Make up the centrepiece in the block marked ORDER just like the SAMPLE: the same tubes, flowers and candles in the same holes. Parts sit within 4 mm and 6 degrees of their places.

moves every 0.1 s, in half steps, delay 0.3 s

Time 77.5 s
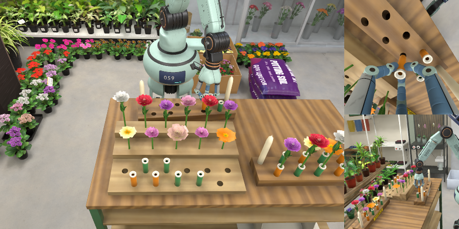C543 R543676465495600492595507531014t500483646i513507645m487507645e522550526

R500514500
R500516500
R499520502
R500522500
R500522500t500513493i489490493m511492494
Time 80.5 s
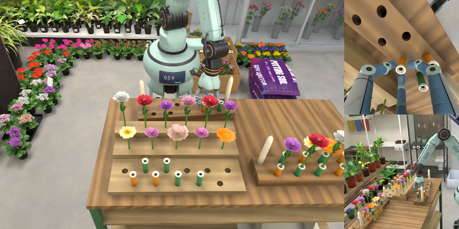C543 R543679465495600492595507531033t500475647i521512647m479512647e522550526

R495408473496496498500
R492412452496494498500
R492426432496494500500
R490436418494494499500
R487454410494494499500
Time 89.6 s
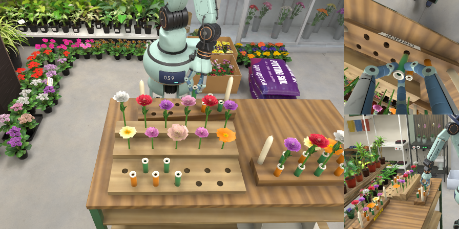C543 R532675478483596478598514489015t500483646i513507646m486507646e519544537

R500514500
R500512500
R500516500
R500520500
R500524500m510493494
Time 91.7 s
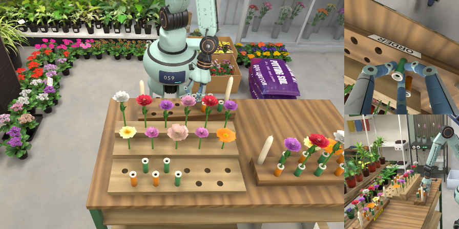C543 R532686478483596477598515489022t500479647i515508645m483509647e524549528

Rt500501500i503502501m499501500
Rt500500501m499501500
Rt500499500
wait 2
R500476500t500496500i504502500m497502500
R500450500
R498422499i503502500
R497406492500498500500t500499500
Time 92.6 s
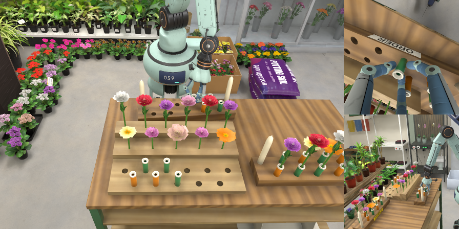C543 R532686478483596478598515489027t500478646i518511646m481511647e523548530

R495402473501496498500
R490406456501494498500
R488416437499494497500
R485424424499492497500
R482434415498492499500
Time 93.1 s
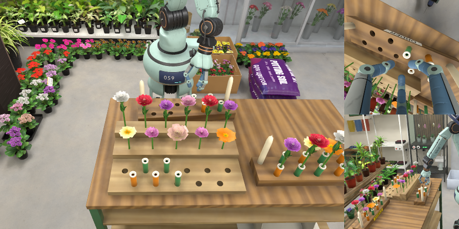C543 R532663474485596477599514491035t500474647i522513646m478513647e514541546

R479442408498494499500
R479456404498494499500
R479464398499492497500
R479476393499492497500
R477488394498494499500
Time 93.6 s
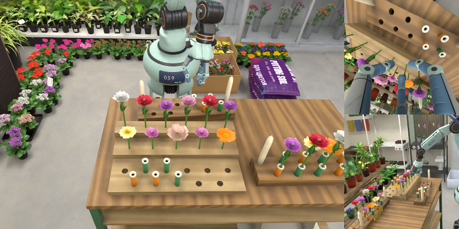C543 R527644452488596475599511498035t500474647i522513646m478513647e514542540

R477500394496494498500
R478510395496494498500
R477520392496494498500
R480530396496494498500
R479540398496492498500
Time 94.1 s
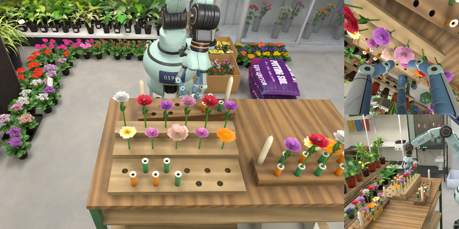C543 R521640422492596474599509504035t500474647i522513646m478513647e514553519

R479548402496492498500
R480556407496494498500
R482564410496494498500
R484574415496494498500
R485580423495494496500
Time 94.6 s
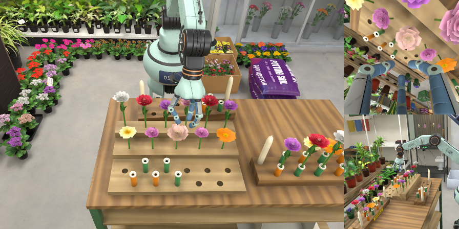C543 R515650395496596473599507511035t500474647i522513646m478513647e512575496

R489578442495494497500
R492572461496494498500
R497554479
R500534491498498499500
R502516496
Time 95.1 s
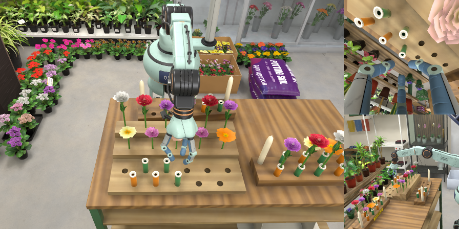C543 R511670376500596471598505517035t500474647i522513646m478513647e510605481

R500508500
hold
hold
hold
R500508500
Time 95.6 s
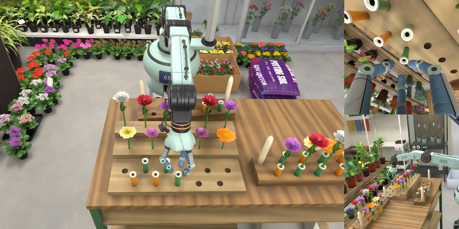C543 R510677374501595470598505518035t500474647i522513646m478513647e509609480

R500520500
R500534500
R500540500
R500536500
R500530500t500505500i496498500m504498500
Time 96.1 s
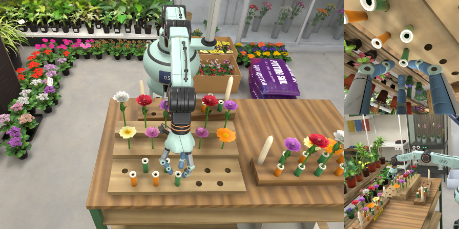C543 R510681374501595470598505518035t500474647i522513646m478513647e509610479

R500518500
R500510500t500501500i498499500m502499500
Rt500504498i494496497m506496497
Rt500502499i498499499m503498499
Rt500506499i494497498m506496498
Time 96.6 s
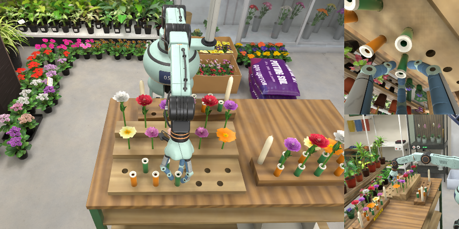C543 R510687374501595470598505518027t500478647i519511646m481511647e509612479

Rt500502501i499499501m502499501
Rt500502501
Rt500499500i501501500m499501500
Rt500503498i497498498m504498498
Rt500506497i493496496m508496496
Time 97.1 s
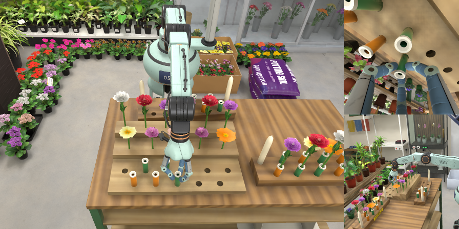C543 R510688374501595470598505518019t500482646i516509646m485508646e509612479

Rt500507497i492495496m509495496
Ri492495496
hold
hold
R500488500t500509496i488493494m511493494
R500474500t500510495m512493493
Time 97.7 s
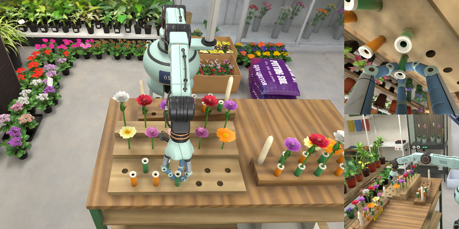C543 R510688374501595470598505518016t500483645i514508645m487508645e509612479

R500462500i487493493
R500452500i488493494
R502430505500504500500
R503410512502508501500
R505402527503512499500
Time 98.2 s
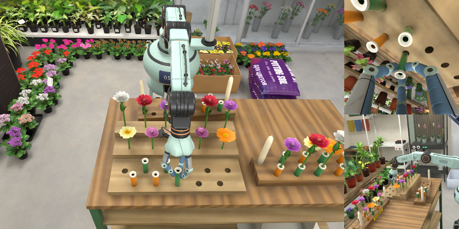C543 R510680374501595470598505518015t500484645i514508645m487507645e509609480

R506406540503514499500
R506408554503514499500
R508414563503514499500
R509420570503514499500
R511424576504514500500
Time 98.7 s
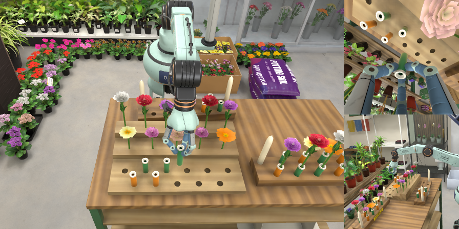C543 R512655382498596471600504507015t500484645i514508645m487507645e511588488

R514430579504514500500
R514434584503514499500i488492493
R512442587503514499500
R513448590503514499500
R515458595504514500500
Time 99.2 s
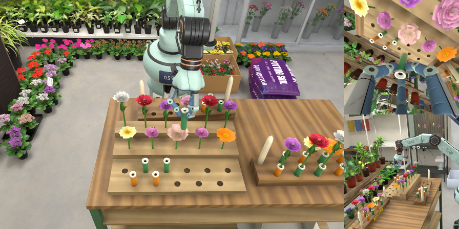C543 R515634403495596473600504494015t500484645i514508645m488507645e512562507

R515468600504516500500
R516482602504516500500
R516500602503514499500
R515522600502514501500
R514542593502514501500
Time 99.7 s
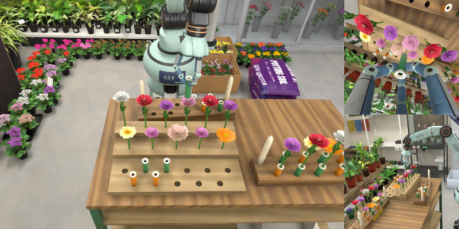C543 R519624430492597476598503480015t500484645i514508645m488507645e512546530

R514560584504514500500
R510574573504514500500
R510586560503514499500
R508592548500514500500
R506598534502514501500
